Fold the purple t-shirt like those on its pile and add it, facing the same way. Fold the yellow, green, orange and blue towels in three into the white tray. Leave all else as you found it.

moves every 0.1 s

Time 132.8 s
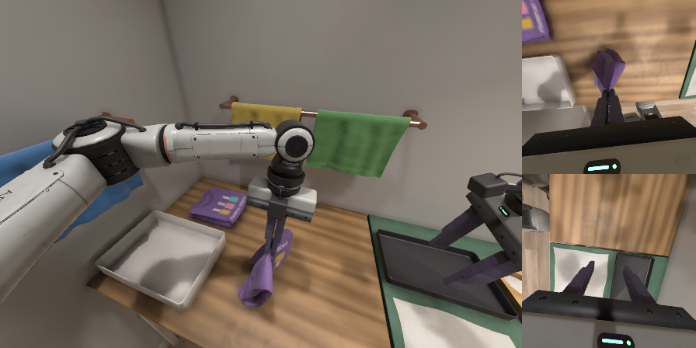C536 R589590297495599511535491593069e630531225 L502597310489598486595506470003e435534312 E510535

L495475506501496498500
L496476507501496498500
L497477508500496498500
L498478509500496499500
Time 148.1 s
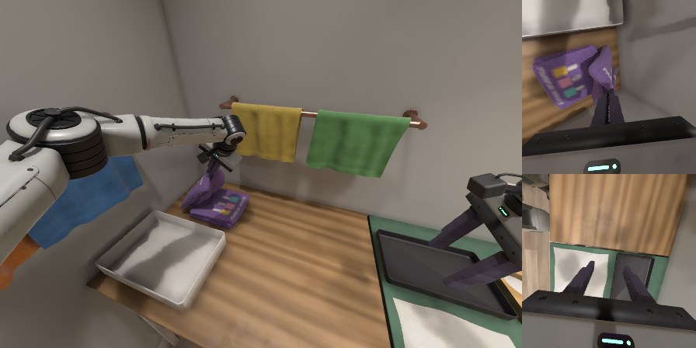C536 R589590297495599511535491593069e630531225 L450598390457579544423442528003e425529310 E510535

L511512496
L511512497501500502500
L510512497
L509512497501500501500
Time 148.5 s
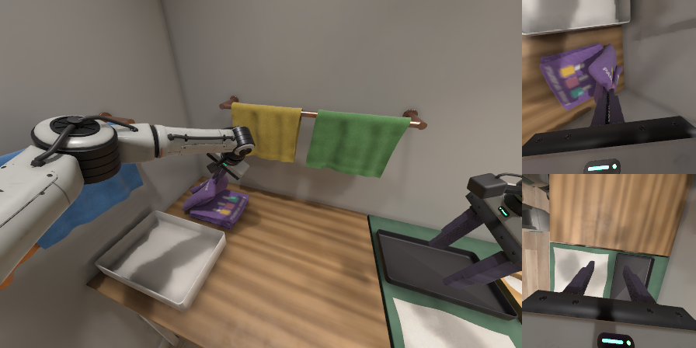C536 R589590297495599511535491593069e630531225 L454603389455577545424440527003e429532311 E510535

L508512497501501501500
L507512497
L507511497501500501500
L506510498501500501500
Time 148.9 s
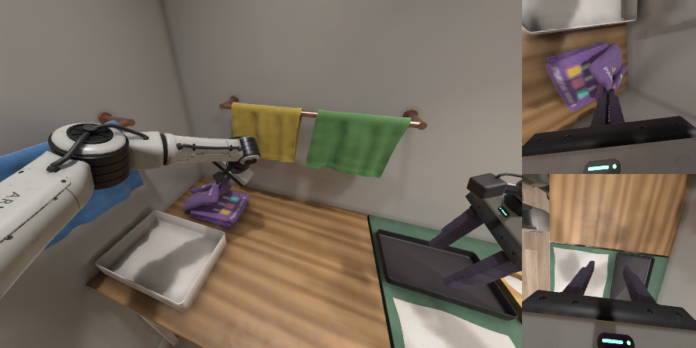C536 R589590297495599511535491593069e630531225 L458608388454576546426439527003e431535312 E510535

L504506499
hold
hold
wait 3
L502504499501500501500
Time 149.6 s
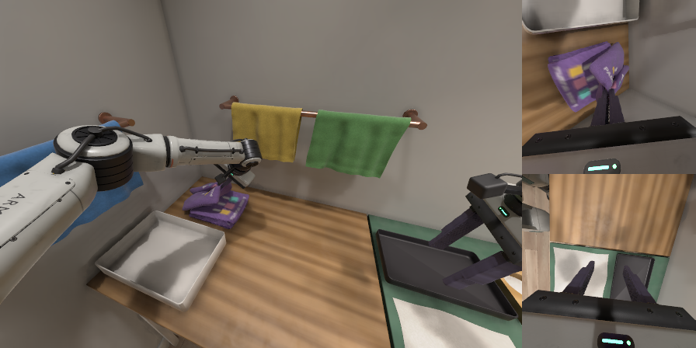C536 R589590297495599511535491593069e630531225 L458609387454576546426439527003e432536312 E510535

L505508498501500502500
L508510498501500502500
L508510498501500502500
L508511497501500502500e513503500
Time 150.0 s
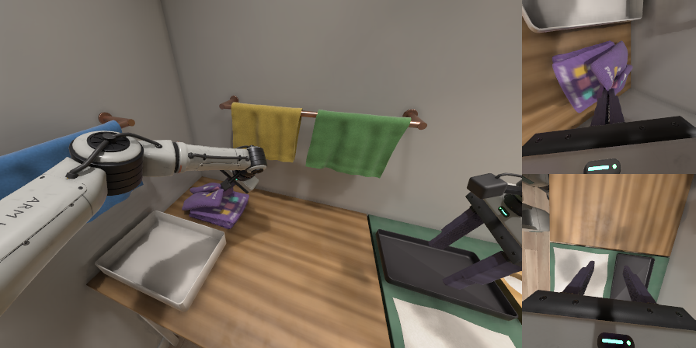C536 R589590297495599511535491593069e630531225 L461613387452574547427436526003e436539312 E510535

L509512496501500502500e513505500
L510512497501501502500
L510513497501501502500
L511513496502500502500
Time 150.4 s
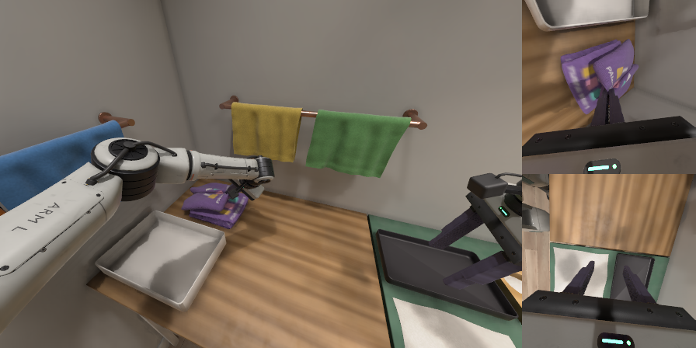C536 R589590297495599511535491593069e630531225 L465619385450572549429434526003e442542312 E510535

L510512496502500502500
L510512496501501502500
L511513496501501502500
L511512497502500503500
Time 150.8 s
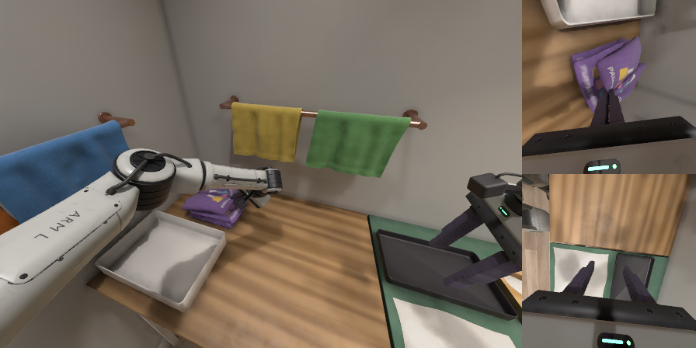C536 R589590297495599511535491593069e630531225 L470625383448569550432431525003e448547311 E510535

L511511497502500503500
L510510496501501502500
L509510496501501502500
L508509497501501502500
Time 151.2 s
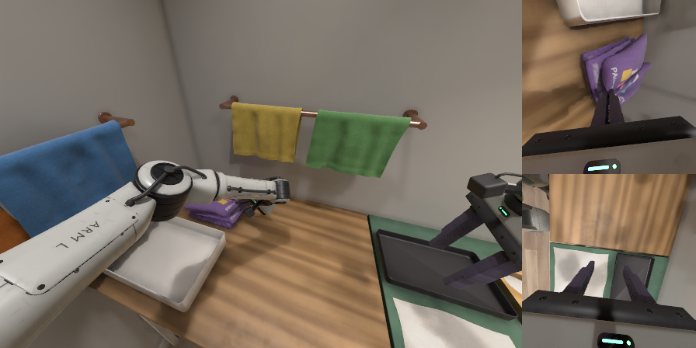C536 R589590297495599511535491593069e630531225 L474629382446567552434428524003e454552309 E510535

L508507497501500502500
L505504499
hold
hold
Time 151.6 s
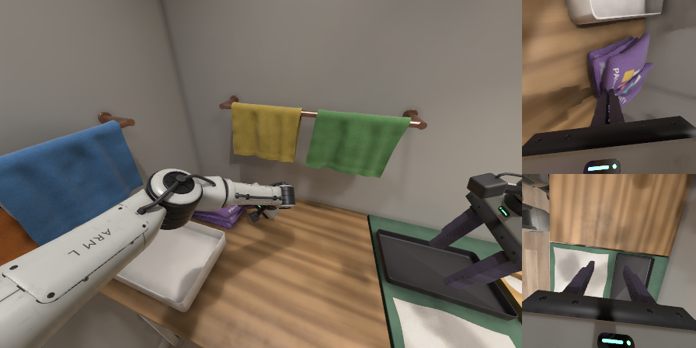C536 R589590297495599511535491593069e630531225 L476631381445565553436427523003e458554308 E510535

hold
L499499500500500500512
L497497501500500500518
L497497501
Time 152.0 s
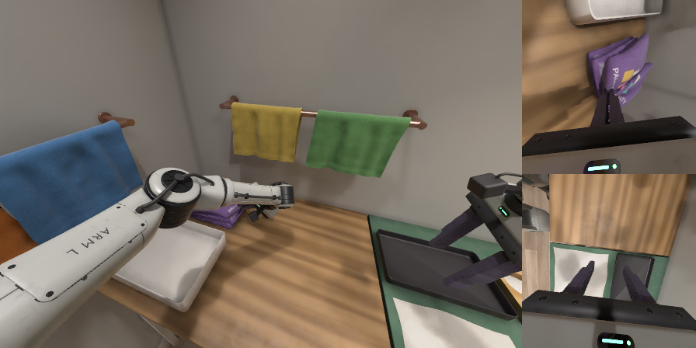C536 R589590297495599511535491593069e630531225 L476631381445565553436427523012e457554308 E510535

L497497501500500500512
L498494500
L499491499
L506494497
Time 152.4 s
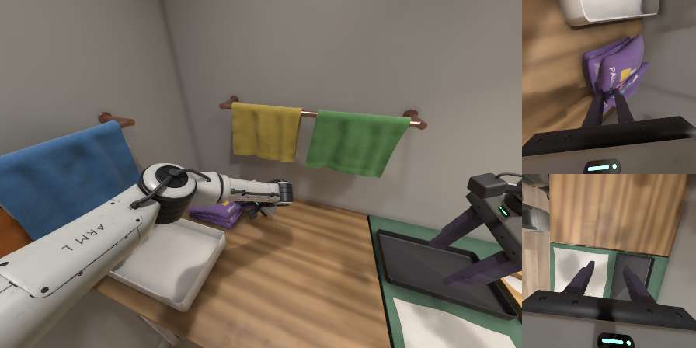C536 R589590297495599511535491593069e630531225 L475628381445565553436427523024e455552309 E510535

L514499495e512499496
L519501494e517502494
L520500494500501500500e517503495
L516498493496503501500
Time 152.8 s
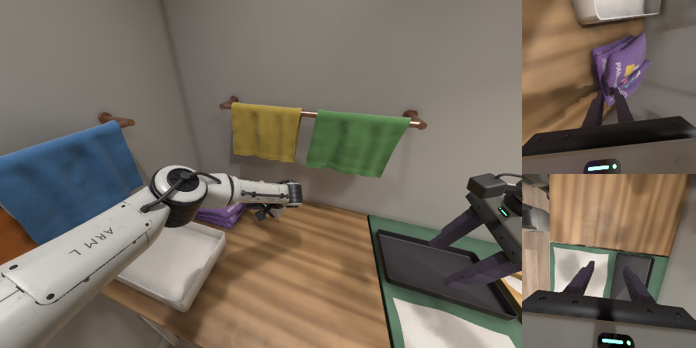C536 R589590297495599511535491593069e630531225 L482628379445565553436427523024e461552307 E510535

L511494494491506501500
L508491493489508501500
L506491490489508501500
L505490489488508502500
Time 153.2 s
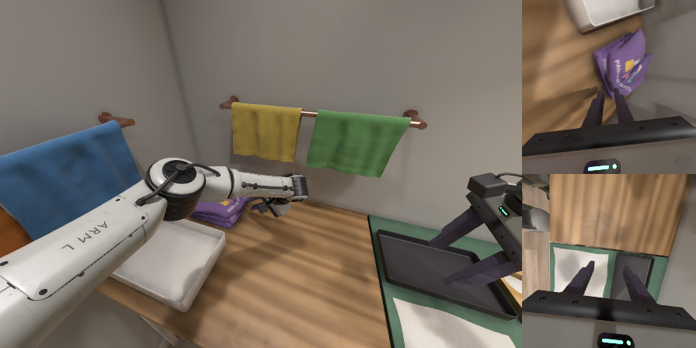C536 R589590297495599511535491593069e630531225 L487625375450572548441431541024e460548308 E510535

L503489489488508502496
L502489489488508501500
L500490490488508501494
L499490492489509502500
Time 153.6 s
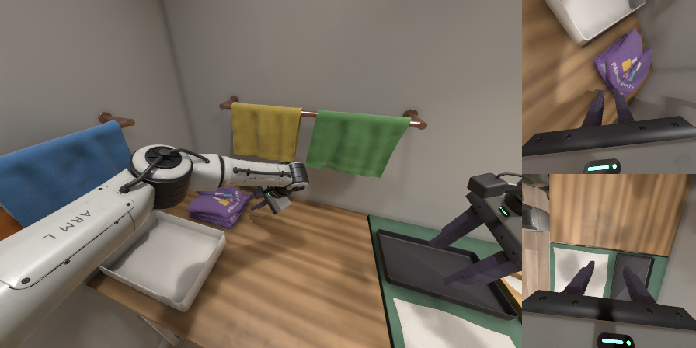C536 R589590297495599511535491593069e630531225 L488620370454579541449439560022e456543310 E510535

L497491493490511501494
L497492493490512500500
L497492493491511501500e488488502
L497493493491511501500
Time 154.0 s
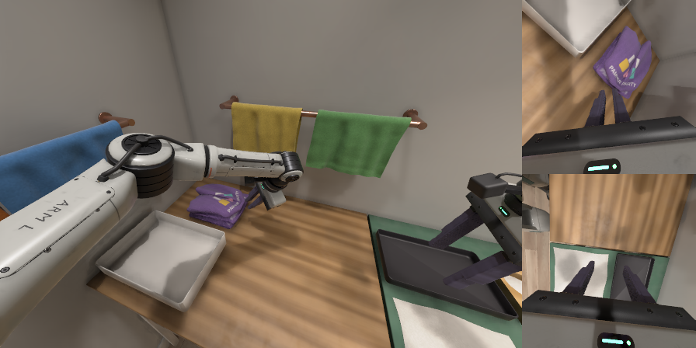C536 R589590297495599511535491593069e630531225 L486616367459584536462448577016e449538311 E510535

L497492494490511500497
L497493494491510500500
L497493494491510500500
L496494494491511501500
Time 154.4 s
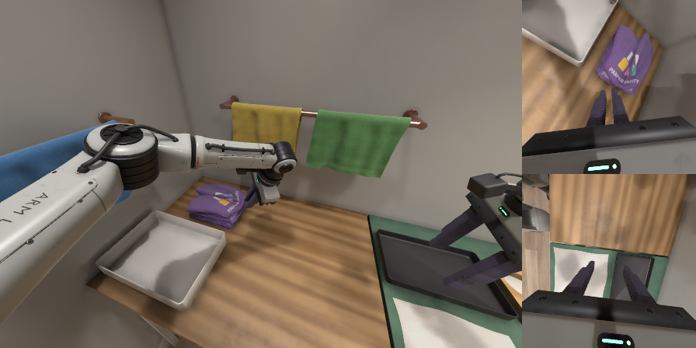C536 R589590297495599511535491593069e630531225 L485613364465588531477460589013e443535312 E510535

L496494495492510501497
L497494495492509500500
L496494495492509500500
L495495496493509500500
